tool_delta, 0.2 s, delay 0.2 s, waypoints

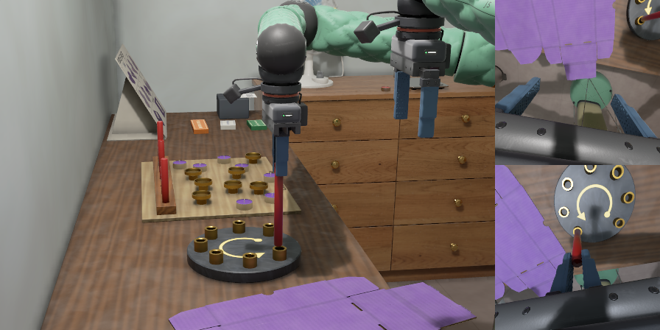R 57 348 1168, 0 100 0, -16 0 99, 14. L 246 224 1000, 0 100 0, -8 0 100, 110. Base. Camera 548, 0 28 96, 100 0 0

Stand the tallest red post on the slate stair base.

R498500506501500501493 L500499500500500500500 B500500500
